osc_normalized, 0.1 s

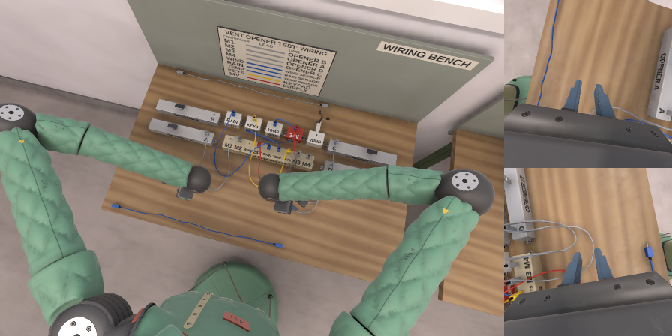R 529 -150 115, 1 -47 -88, -100 -1 -1, 25. L 490 278 113, -1 46 -89, 100 1 -1, 25. Base. Camera 304 -46 1265, 27 7 -96, 24 -97 0

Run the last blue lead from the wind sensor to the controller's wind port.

[-0.102, 0.054, -0.036, -0.107, 0.000, 0.003, 0.55, -0.082, 0.127, -0.039, 0.090, 0.000, -0.002, 0.55, 0.000, 0.000, 0.000]
